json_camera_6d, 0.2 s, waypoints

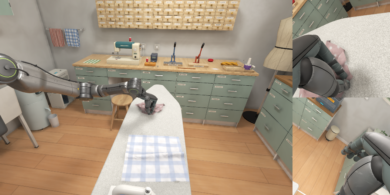R 51 -187 135, -1 88 48, 99 8 -11, 114, tips 18 -13 147, 25 124 148, 5 125 149, -15 125 145, -33 123 122. L 31 96 1009, 0 87 49, -75 32 -58, 0, tips 18 -42 149, 20 -61 149, 8 -52 88, -12 -48 79, -25 -47 71. Camera 1469, 1 -88 -48
{"right": {"position": [0.051, -0.187, 0.135], "rotation": [0.136, -0.475, 0.869, 0.991, 0.076, -0.113], "gripper": 0.114, "thumb": [0.018, -0.013, 0.147], "index": [0.025, 0.124, 0.148], "middle": [0.005, 0.125, 0.149], "ring": [-0.015, 0.125, 0.145], "little": [-0.033, 0.123, 0.122]}, "left": {"position": [0.031, 0.096, 1.009], "rotation": [0.659, 0.367, -0.656, -0.752, 0.319, -0.577], "gripper": 0.000, "thumb": [0.018, -0.042, 0.149], "index": [0.020, -0.061, 0.149], "middle": [0.008, -0.052, 0.088], "ring": [-0.012, -0.048, 0.079], "little": [-0.025, -0.047, 0.071]}}

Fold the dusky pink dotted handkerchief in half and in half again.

{"right": {"position": [0.052, -0.187, 0.136], "rotation": [0.136, -0.476, 0.869, 0.991, 0.075, -0.114], "gripper": 0.114, "thumb": [0.018, -0.013, 0.147], "index": [0.025, 0.124, 0.148], "middle": [0.005, 0.125, 0.149], "ring": [-0.015, 0.125, 0.145], "little": [-0.033, 0.123, 0.122]}, "left": {"position": [0.032, 0.098, 1.012], "rotation": [0.659, 0.369, -0.656, -0.752, 0.321, -0.576], "gripper": 0.000, "thumb": [0.018, -0.049, 0.148], "index": [0.020, -0.057, 0.148], "middle": [0.008, -0.052, 0.088], "ring": [-0.011, -0.048, 0.079], "little": [-0.025, -0.047, 0.070]}}
